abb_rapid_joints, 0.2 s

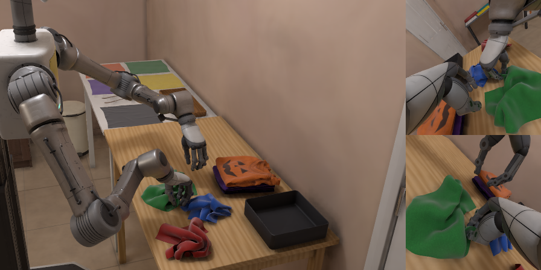R joints 21 43 -60 120 10 -63 50, 504 -130 797, 1 0 -100, 90 44 1, 5, tips 17 39 134, 25 60 136, 6 60 135, -11 60 132. L joints 47 30 -58 107 55 -61 2, 575 -34 889, 0 -2 -100, -31 95 -2, 33, tips 15 -26 134, 25 -75 135, 6 -76 135, -11 -76 131. Torso joints 779. Base. Camera 230 -1492 1747, 23 87 -44, 97 -24 4
T_ROB_R: MoveAbsJ [20.8,43.3,-60.3,120.2,10.1,-62.8,49.9], vmax, fine, tool0;
T_ROB_R: g_MoveTo 5.3;
T_ROB_R: Set_thumb [16.6,38.5,134.2];
T_ROB_R: Set_index [25.2,60.2,135.9];
T_ROB_R: Set_middle [6.3,59.9,135.5];
T_ROB_R: Set_ring [-11.1,60.3,131.6];
T_ROB_L: MoveAbsJ [46.9,30.3,-58.3,106.8,54.9,-61.1,2.2], vmax, fine, tool0;
T_ROB_L: g_MoveTo 32.9;
T_ROB_L: Set_thumb [14.5,-26.2,134.4];
T_ROB_L: Set_index [24.5,-74.8,135.2];
T_ROB_L: Set_middle [6.4,-75.8,135.2];
T_ROB_L: Set_ring [-11.1,-75.5,131.3];
Set_torso [779.2];
Set_base [0.0,0.0,0.0];

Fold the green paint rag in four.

T_ROB_R: MoveAbsJ [20.9,43.1,-60.3,119.8,10.1,-62.6,49.9], vmax, fine, tool0;
T_ROB_R: g_MoveTo 0.0;
T_ROB_R: Set_thumb [17.6,42.5,134.2];
T_ROB_R: Set_index [25.2,53.6,135.5];
T_ROB_R: Set_middle [6.3,54.9,135.5];
T_ROB_R: Set_ring [-11.1,54.2,131.6];
T_ROB_L: g_MoveTo 32.8;
T_ROB_L: Set_thumb [14.7,-26.3,133.6];
T_ROB_L: Set_index [24.5,-74.9,135.1];
T_ROB_L: Set_ring [-11.2,-75.0,131.3];
Set_base [-0.2,0.0,0.0];
